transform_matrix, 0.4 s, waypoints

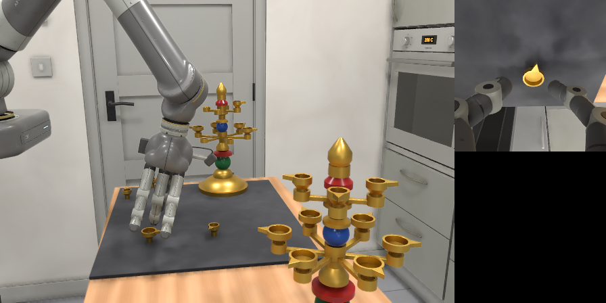R 498 -195 84, -24 1 -97, -2 -100 -1, 44, tips 0 -35 176, 30 120 162, 0 33 178, -30 122 159. Base. Camera 616 -1077 438, 4 97 -25, 100 -5 -2
matrix: 0.969 -0.022 -0.245 0.498 -0.019 -1.000 0.012 -0.195 -0.245 -0.006 -0.970 0.084; gripper: 0.044; thumb: 0.000 -0.035 0.176; index: 0.030 0.120 0.162; middle: 0.000 0.033 0.178; ring: -0.030 0.122 0.159
base: 0.000 0.000 0.000

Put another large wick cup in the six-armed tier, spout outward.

matrix: 0.966 0.017 -0.257 0.486 0.017 -1.000 -0.002 -0.201 -0.257 -0.002 -0.967 0.071; thumb: 0.000 -0.034 0.176; index: 0.030 0.124 0.158; ring: -0.030 0.125 0.156
